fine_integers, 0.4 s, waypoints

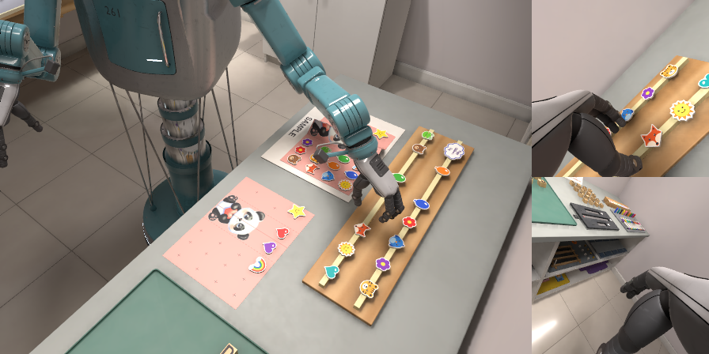R 456 -121 171, 0 0 -100, 100 0 0, 96, tips 15 -12 123, 21 106 124, 4 106 125. L 309 644 75, 0 0 -100, -37 -93 0, 48, tips 15 -15 125, 21 -78 125, 4 -79 125. Base. Camera 915 604 781, -65 -22 -73, -32 95 0
45640,-12126,17107,-22200,-22215,0,9600,1501,-1199,12308,2122,10562,12426,403,10631,12533,30916,64397,7472,30830,-5877,78,4840,1505,-1525,12453,2088,-7847,12517,407,-7884,12513,0,0,0

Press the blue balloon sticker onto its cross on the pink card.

45669,-12123,17085,-22208,-22219,9,9600,1500,-1198,12309,2123,10560,12426,402,10630,12534,22852,74522,5706,30873,-6017,11,4852,1514,-1523,12411,2093,-7880,12521,409,-7911,12513,7,4,0
